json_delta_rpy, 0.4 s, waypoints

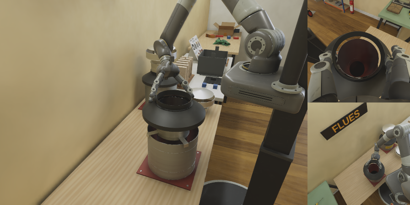R 359 193 395, -56 56 -62, 71 71 0, 149, tips 0 -88 177, 30 100 174, 0 85 179, -30 100 174. Camera -60 932 809, 51 -72 -47, -82 -58 0

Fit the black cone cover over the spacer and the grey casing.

{"arm": {"position": {"x": -0.2, "y": -0.9, "z": -8.2}, "rotation": {"roll": 0.5, "pitch": -0.1, "yaw": 0.0}, "grip": 0.88, "thumb": {"thumb_x": 0.0, "thumb_y": 42.1, "thumb_z": 6.8}, "middle": {"middle_x": 0.0, "middle_y": -70.0, "middle_z": 0.0}, "ring": {"ring_x": 0.0, "ring_y": -5.5, "ring_z": 2.7}}}
